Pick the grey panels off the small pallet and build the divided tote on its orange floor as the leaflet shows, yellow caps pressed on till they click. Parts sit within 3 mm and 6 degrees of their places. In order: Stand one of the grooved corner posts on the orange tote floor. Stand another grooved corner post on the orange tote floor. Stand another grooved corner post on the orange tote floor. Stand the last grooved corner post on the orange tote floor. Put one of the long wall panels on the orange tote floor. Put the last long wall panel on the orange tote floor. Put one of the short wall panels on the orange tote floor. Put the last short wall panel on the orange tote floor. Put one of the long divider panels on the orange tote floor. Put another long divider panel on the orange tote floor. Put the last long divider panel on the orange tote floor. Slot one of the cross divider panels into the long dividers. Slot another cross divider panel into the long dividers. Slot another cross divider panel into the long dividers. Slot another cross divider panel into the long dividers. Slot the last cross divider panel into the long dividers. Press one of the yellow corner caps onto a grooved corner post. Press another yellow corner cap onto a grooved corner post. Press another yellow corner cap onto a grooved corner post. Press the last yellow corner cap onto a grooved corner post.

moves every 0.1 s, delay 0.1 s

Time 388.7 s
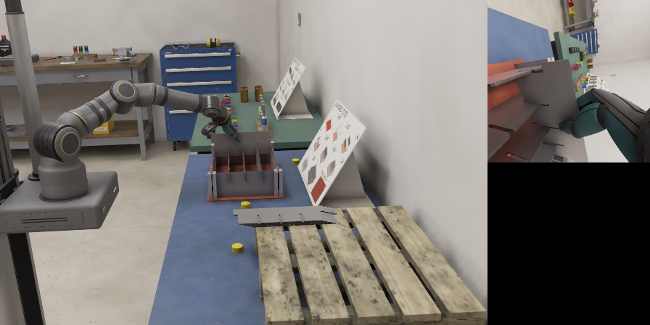C519 R490637713556582510489495599000t512533604i521543605m504544605e402580646

hold
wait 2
R500499500501501500500
R500499500501503500500
R500499500502505500500
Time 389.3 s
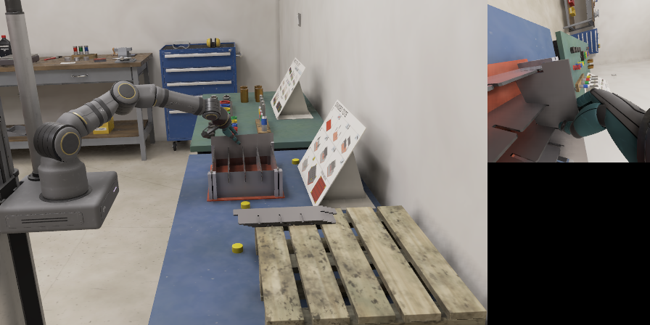C519 R490639713556582510490495599000t512533604i521543605m504544605e402580646

R500499499502506500500
R500499499502506499500
R500499499501505499500
hold
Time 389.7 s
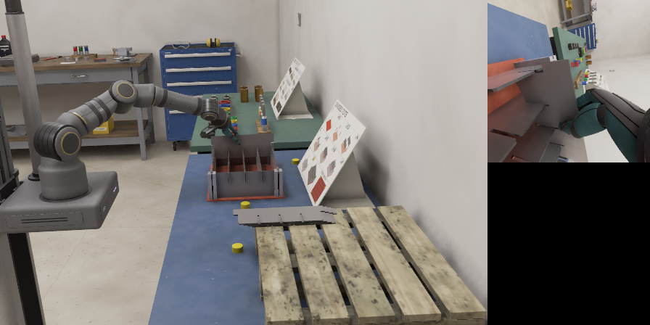C519 R490639713557582508496493600000t512533604i521543605m504544605e400579647

R500499499501502500500
R500499499
hold
R500499499500500500500
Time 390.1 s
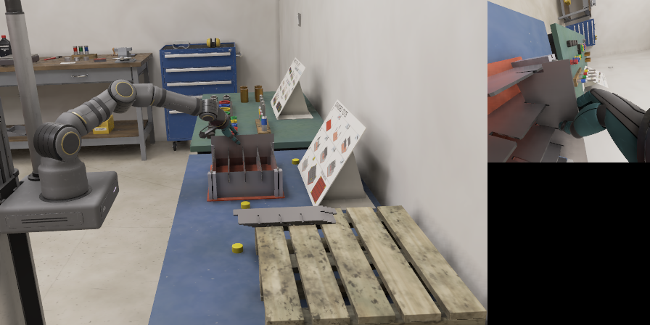C519 R490639713557582507498492600000t512533604i521543605m504544605e400579647

hold
R500500499
R499503499499500499500
R499505499
R499507499
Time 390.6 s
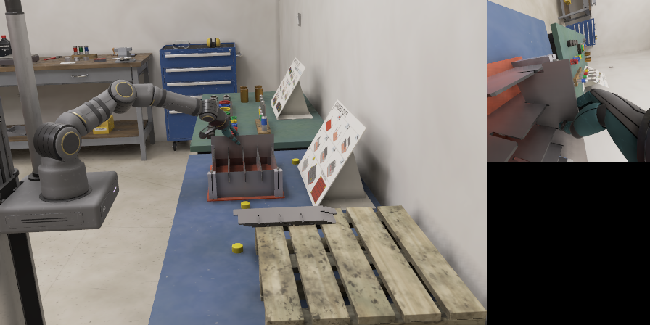C519 R489640713557582507498493600000t512533604i521543605m504544605e400579647

R500507499t502518492i496491496m501491495
R500507499
R500507499
R501507499i499491496m499493496
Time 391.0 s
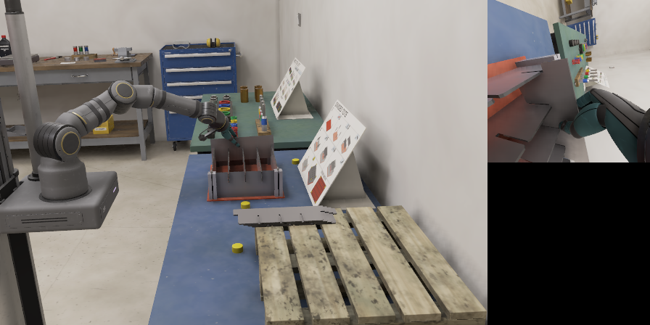C519 R489641713558582507498493600000t512534604i518544605m507544605e400580647

R501507499
R501504499
R499503499
hold
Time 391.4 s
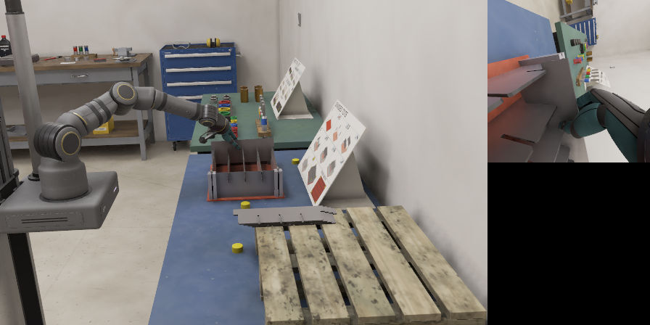C519 R489644713557582507499493600000t512534604i520544605m507545605e401581647

hold
Rt503517493
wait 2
R500505499
R500511499
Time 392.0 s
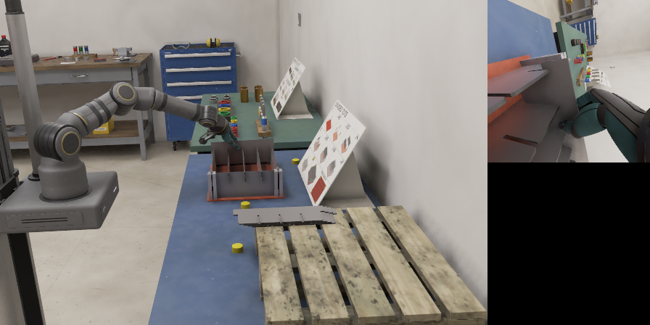C519 R489644713557582507499493600000t513534604i520544605m507545605e401581647

R500515499
R500515499
R500512499
R500509499t502513495i498493497m498494497
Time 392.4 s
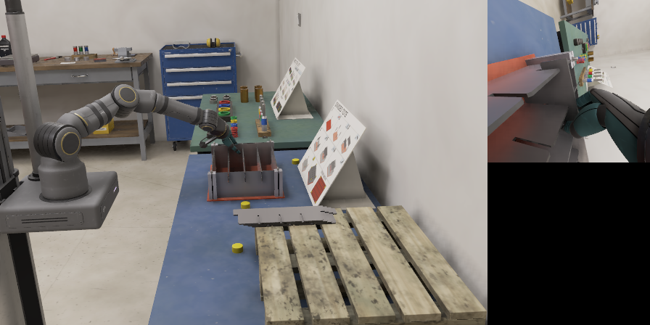C519 R489649713557582507498493600000t513534604i520544605m507545605e401583648

Rt501505498i499498499m499498499
Rt500499500i500501500m500501500
Rt500499500i500501500m501501500
Rt500498500i500502500m501502500
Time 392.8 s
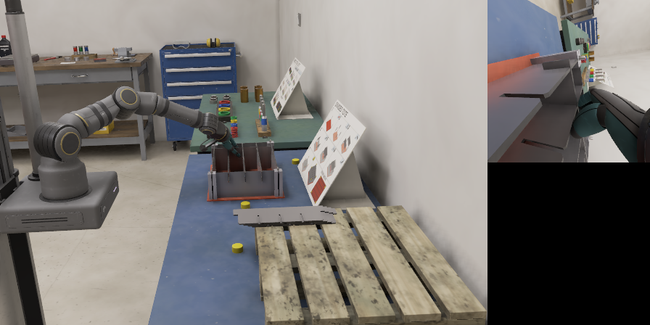C519 R490651713557582507498493600002t512532604i520546605m507547605e402585648

Rt500498500i500502500m500502500
Rt500494500i500507500m500506500
Rt500493500i501510500m499507500
Ri500510500m499506500
Ri500508499
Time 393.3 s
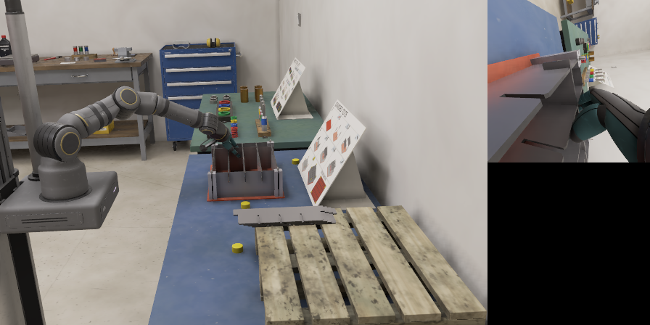C519 R489651713557582507498493600014t512526604i521553605m507553605e402585648

Ri499505500m499501500
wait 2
Ri500499500
Ri500498500
Ri500497500
Ri500497500
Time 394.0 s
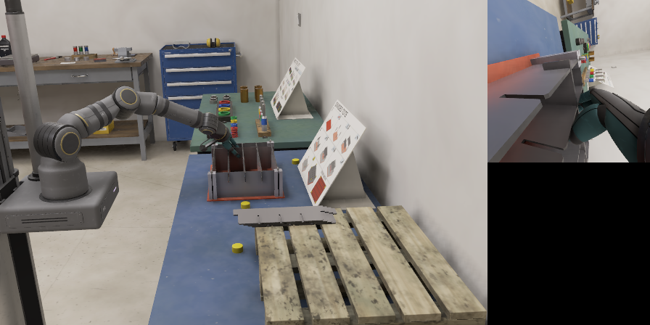C519 R489651713557582507498493600019t512524604i520558605m506555605e402585648

R500495499
R500488499i500498500
R500476500
R500464499
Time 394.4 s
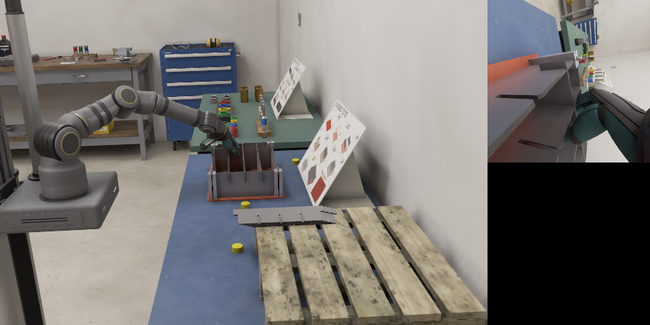C519 R489649713557582507498493600018t512524604i520555605m506555605e402584648

R500453499
R500445499
R500443499
R501444499
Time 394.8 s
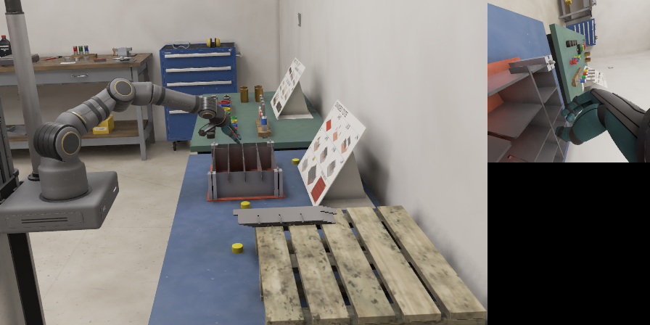C519 R489632713558582507498493600018t512524604i520555605m506555605e399576647

R500452499
R500462499
R500475499
hold
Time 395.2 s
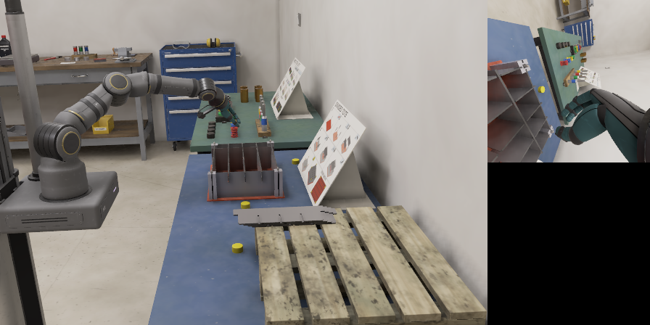C519 R489619713557582507498493600018t512524604i520555605m506555605e398573645

R501494499
hold
hold
hold
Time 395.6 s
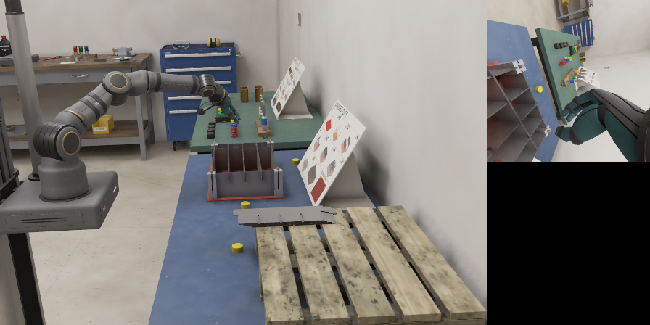C519 R490617713557582507498493600018t512524604i520555605m506555605e398572645

hold
B500493500
B499480500
B498466500
B497454500
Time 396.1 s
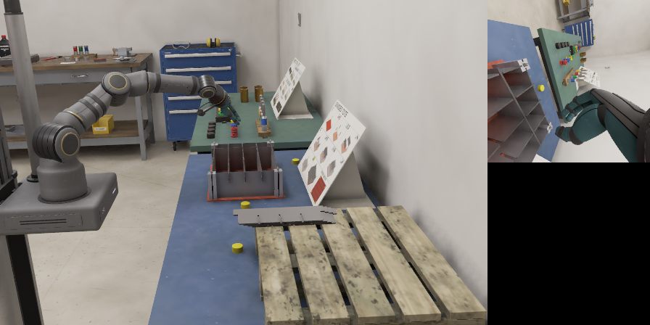C519 R490618706557582506498493600018t512524604i520555605m506555605e398572638

B496445500
B496439500
B496437500
B497439500
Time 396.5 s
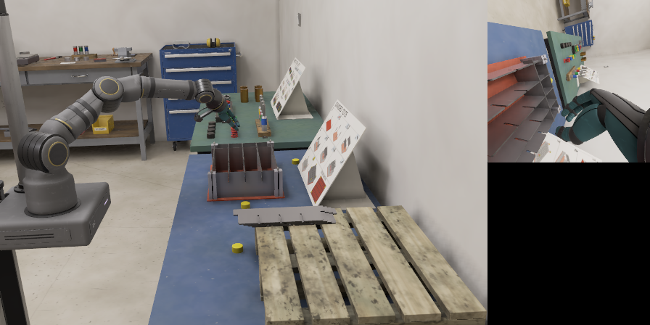C519 R489617684557582507498493600018t512524604i520555605m506555605e398572620

B497445500
B497454500
B498466500
B499480500
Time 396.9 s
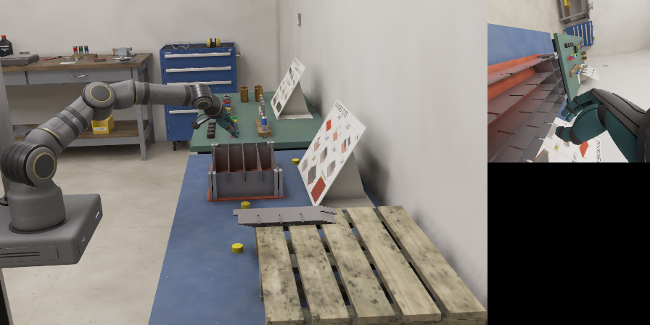C519 R490617662557582507498493600018t512524604i520555605m506555605e398572597

hold
hold
hold
hold
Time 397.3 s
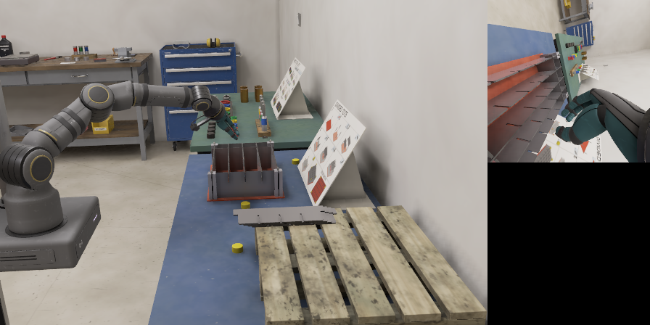C519 R490618660557582507498493600018t512524604i520555605m506555605e398572592

R500499498
hold
hold
R499499490497498496500
R498500479494497492500
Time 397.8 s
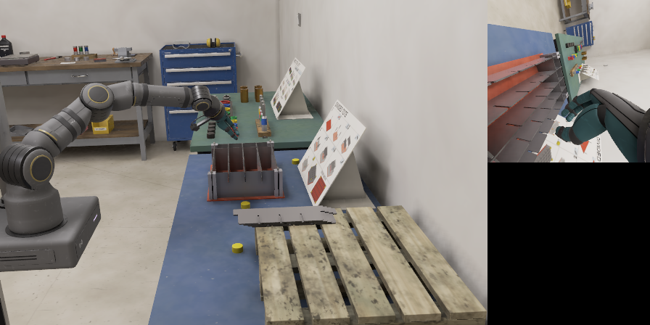C519 R490618659558581506498494600018t512524604i520555605m506555605e397572592

R495500463490494485500
R493501449485491479500
R491503436481489473500
R490505428477488470500
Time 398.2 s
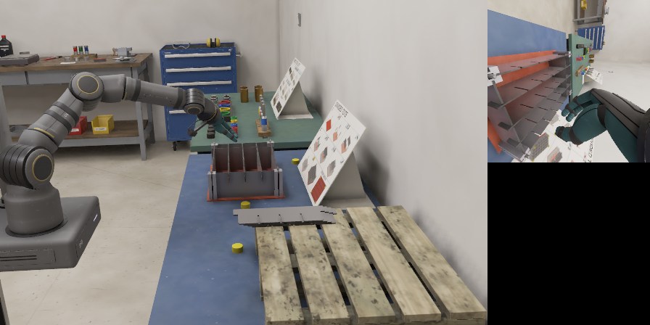C519 R489617648571571503491505599018t512524604i520555605m506555605e392564590

R490507422475487470500e475462473
R490509420473487471500e476472479
R491509419471487474500e476481487
R493509419469488476500
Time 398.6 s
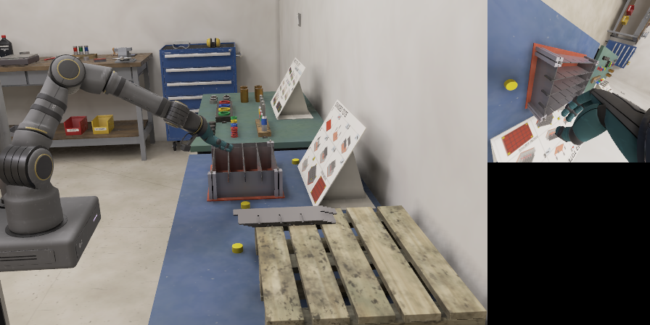C519 R486618624590543499483536592018t512524604i520555605m506555605e384551581

R494509419467489478500
R496509419465490481500
R497509420463491484500e486506512
R498509420462493486500
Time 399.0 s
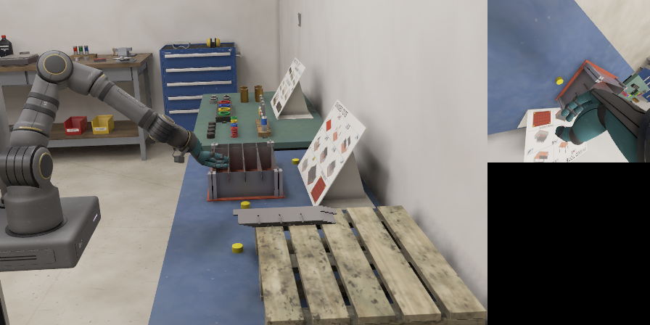C519 R484621598598520500485570570018t512524604i520555605m506555605e378548580

R498510420460494488500
R499510421460495489500
R499509427461495490500
R500508435465496492500
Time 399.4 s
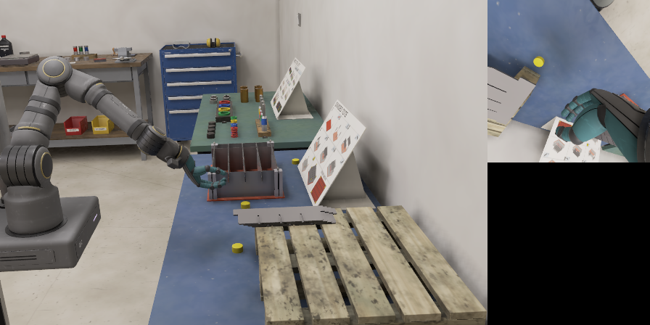C519 R483624570600506502494596528018t512524604i520555605m506555605e376556589

R500506450473497493500
R500504463481498495500
R500502478489499497500
hold
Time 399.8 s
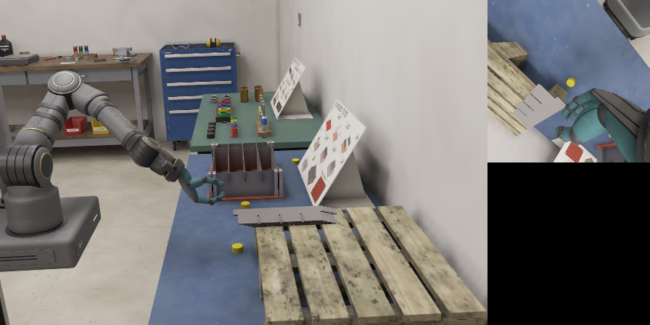C519 R483626556600501504499600502018t512524604i520555605m506555605e378565596

hold
hold
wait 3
R501501500
hold
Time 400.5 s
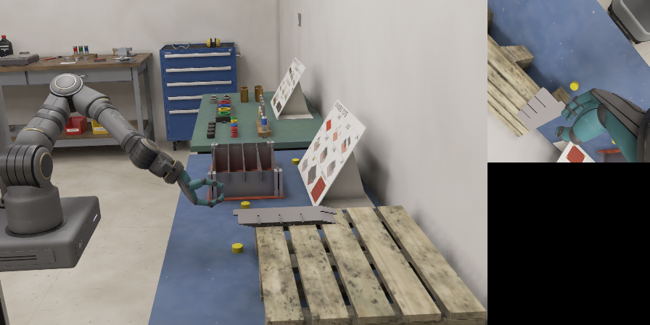C519 R483626555600500504500600500018t512524604i520555605m506555605e378566596

hold
hold
R502509499
R503519499
R505531499
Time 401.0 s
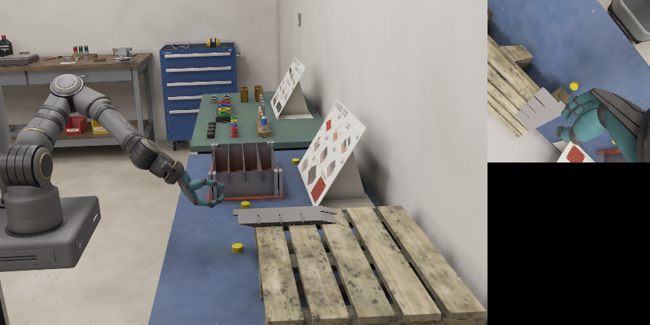C519 R483627556600500504500600500018t512524604i520555605m506555605e379567597

R506537499
R509535499
R512527500
R515517500
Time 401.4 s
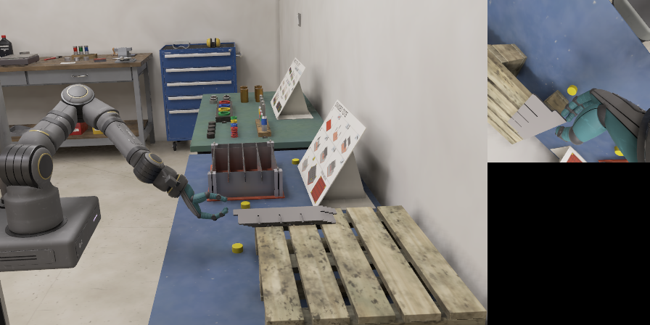C519 R485637556600500504500600500018t512524604i520555605m506555605e384575600

R515508500
R511503499
hold
hold
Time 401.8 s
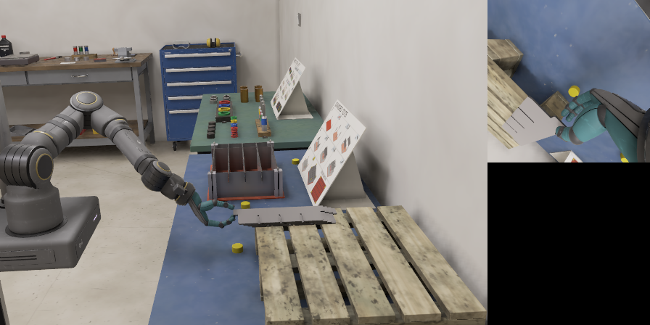C519 R490642556600500504500600500018t512524604i520555605m506555605e388579600

Rt500502500i500498500m500497500
Rt500504500i500496500m500495500
hold
Rt500504500i500496500m500495500
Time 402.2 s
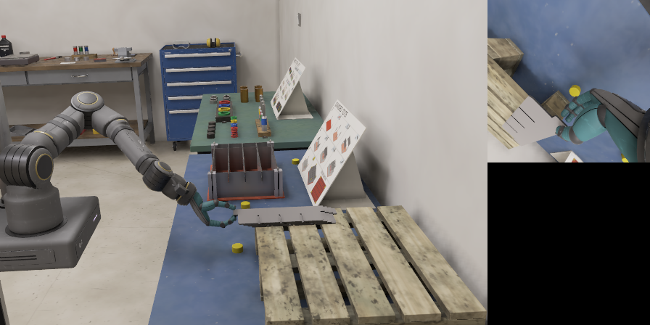C519 R490642556600500504500600500013t513526604i520552605m506551605e389579600

Rt500504500i500496500m500495500
Ri500496500m500495500
Rt500504500i500496500m500495500
Rt500504500i500496500m500495500
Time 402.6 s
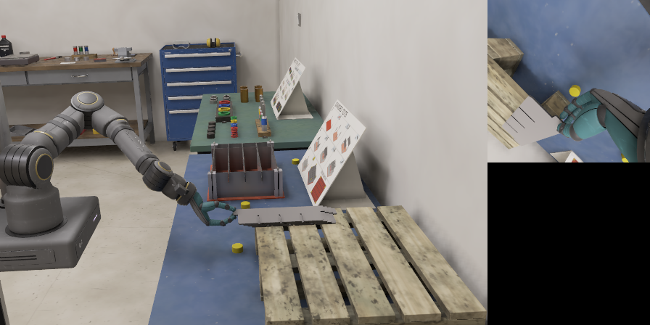C519 R490642556600500504500600500004t513531604i520548605m506546605e389579600

Rt500504500i500495500m500499500
Rt500501500i500498500m499498499
Rt501507497i499498498m499495497
Rt501513495i499496497m499492496
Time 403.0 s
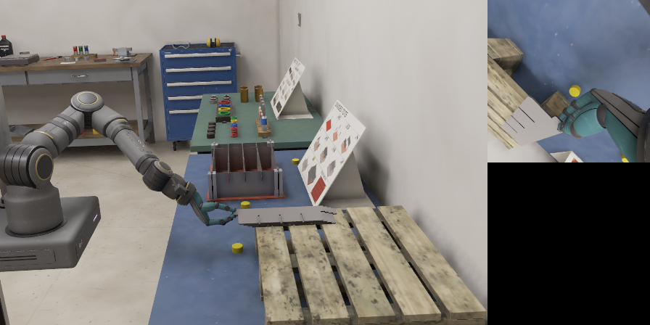C519 R490642556600500504500600500001t513532605i520545606m506545606e389579599

Rt502516493i499494497m499491495
R498500499
R495500499
R493500499
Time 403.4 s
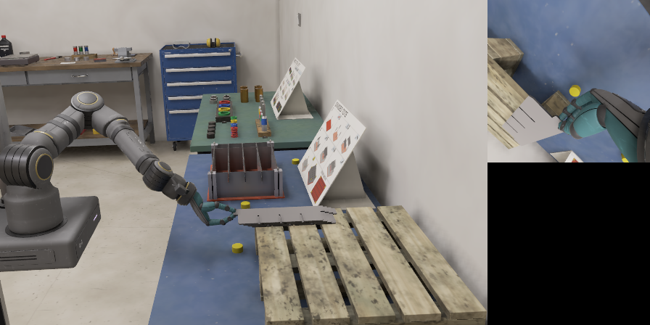C519 R490642556600500504500600500000t513533604i520544605m505544605e389579599

R493500499t501511496i499496498m499493497
Rt500504499i499499500m500498499
Rt500499500i500501500m500501500
Rt500499500i500501500m500501500
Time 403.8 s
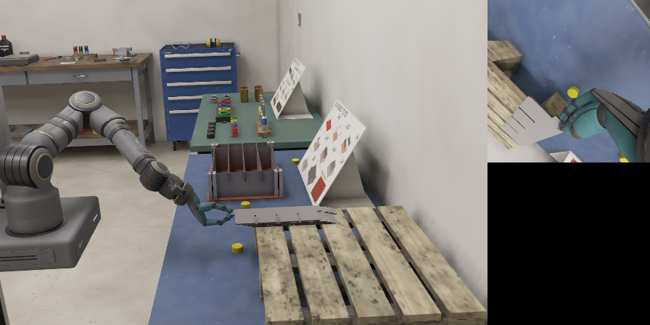C519 R488642556600500504500600500000t513532604i520545605m505544606e387579600

Rt500499500i500502500m500502500
Rt500498500i500503500m500503500
Rt500497500i500504500m500504500
hold
Ri500503500m500504500
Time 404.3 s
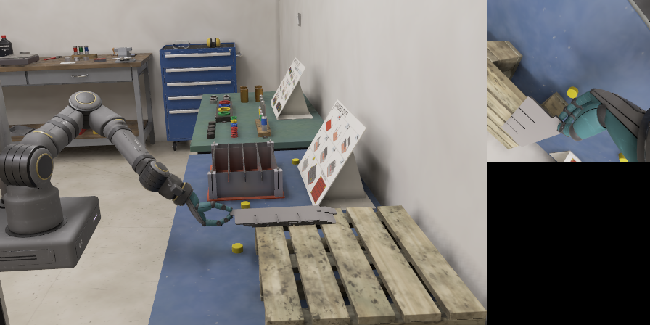C519 R488642556600500504500600500005t513530604i520548605m505548606e387579600

hold
Rt500499500
R504499500i500501501
R507499500t500503500i500499500m500496499
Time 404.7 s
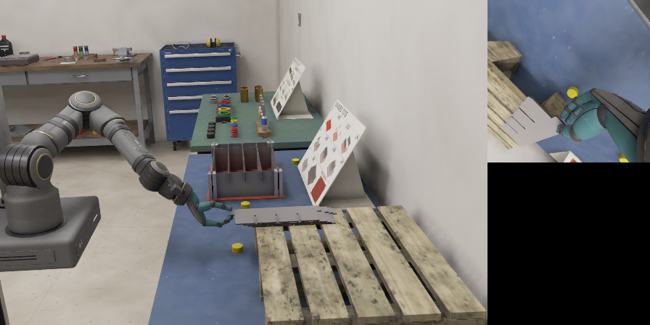C519 R488642556600500504500600500010t513528604i520550605m505551606e387579600

R507500500t500505500i500496500m500494499
Ri500495500
R502500499t500504500m500495500
Rt500499500i500496500m500496500
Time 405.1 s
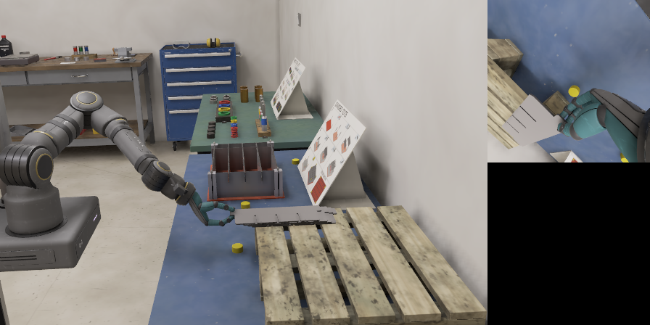C519 R490642556600500504500600500003t513531604i520548605m505547605e388579600

Ri500495500m500496500
Rt501506498i499498499m500499499
Rt501513496i499496498m499497498
Rt502518493i498495497m499495496
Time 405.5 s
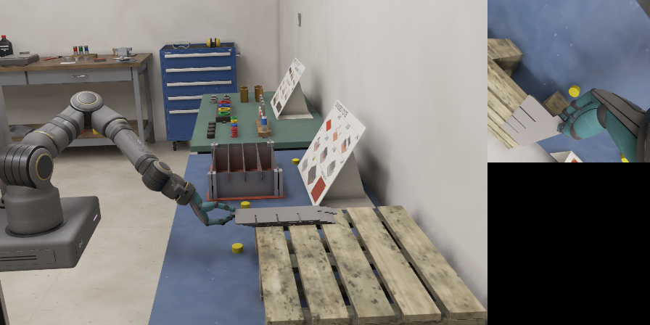C519 R490642556600500504500600500000t513532604i520544605m505544605e388579600

Rt502516494m499494496
Ri498493497m500493496
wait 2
R500500503500497500500e499505502
R500499506500494500500
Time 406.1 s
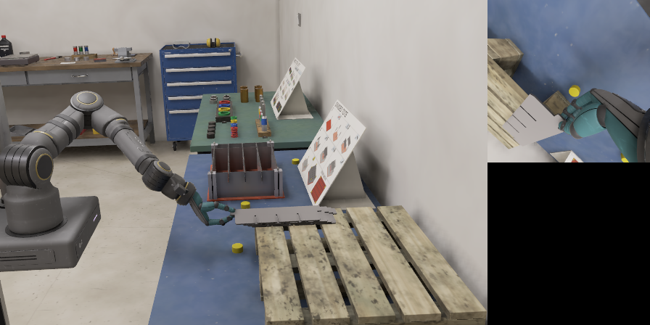C519 R490641556600500505500600500000t513534604i519544605m506544604e388579600

R500498508502492500500
R500496507505493500500
R500491504512496501500
R500487501519500502500
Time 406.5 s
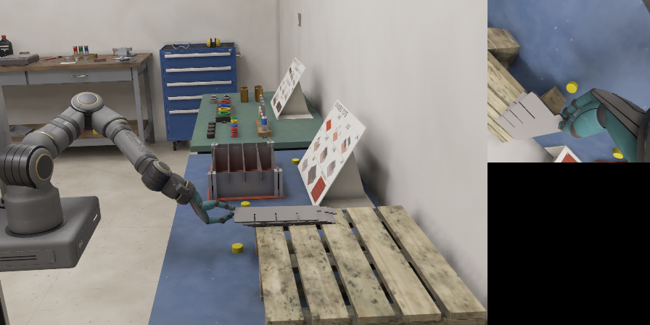C519 R490641558599500512500600503000t513534604i519544605m506545605e389580600

R500482498526503503500
R500480495530505503500
R501480493533506503500
R501480491534505503500
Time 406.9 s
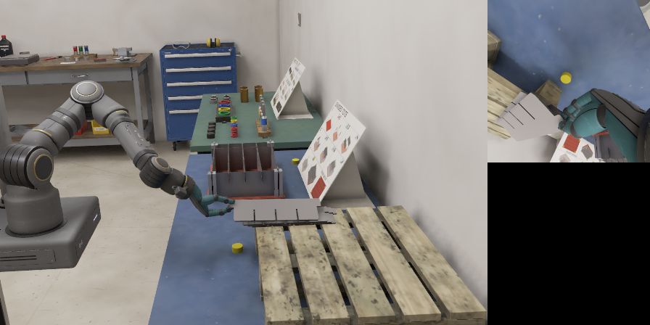C519 R490635558600500507497593535000t513534604i519544605m506545605e393568592

R501481489534503502500
R501482487534502502500
R501484485534501502500e524487469
R501485483534500501500t501514495i499494498m499492496
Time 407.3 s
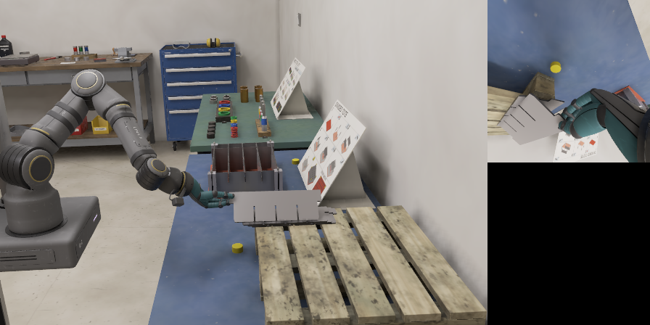C519 R490630555600500504497577564000t513534604i519544605m506545605e398562584

R501487482534499501500
R501489481534499501500
R502491480534500501500
R501493480534500502500
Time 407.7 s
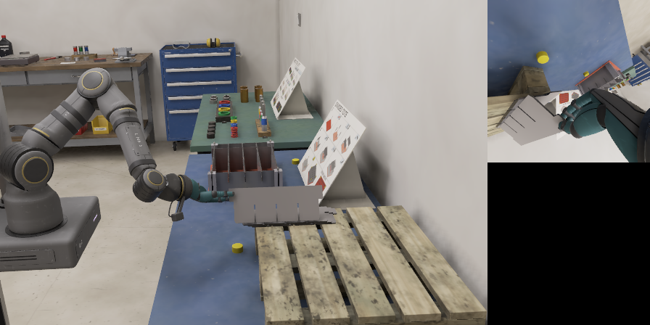C519 R490626549600500504496547588000t512534604i520544605m506545605e406560574

R501495480533500502500
R501497480530499501500
R501498483524500501500
R501500487518500501500
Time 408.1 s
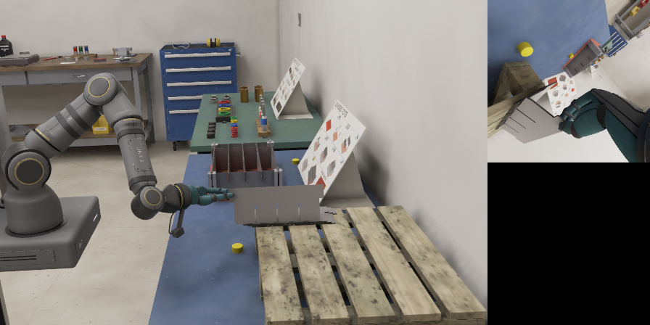C519 R490624543600500504496513599000t512534604i520544605m506545605e414562563

R501501493511500501500
hold
Rt503515494i499496498m498491495
hold
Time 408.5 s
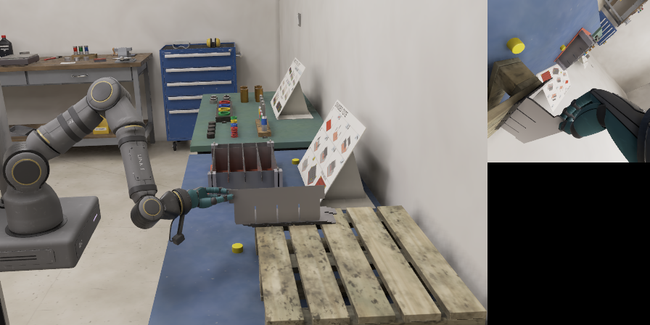C519 R490623541600500504496500600000t511534604i520544605m506545605e417563558

hold
R500501497t504517493i499495498
R501501495m500490495
R501501493
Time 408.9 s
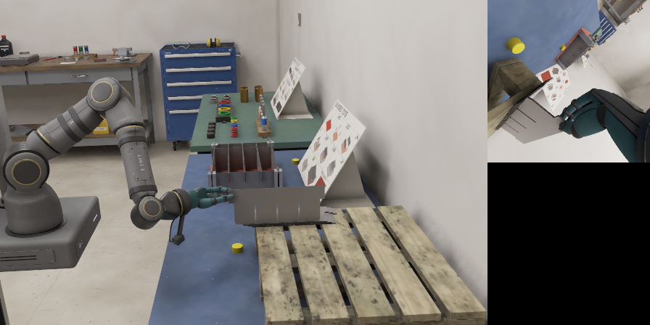C519 R490623540600500504496499600000t511534604i520544605m504545605e418564558

R501501493t503513495i499496498m500492496
Rt501504499i500498500m499498499
Rt499499500i499500500m500501500
Rt499499500i500501500m500502500
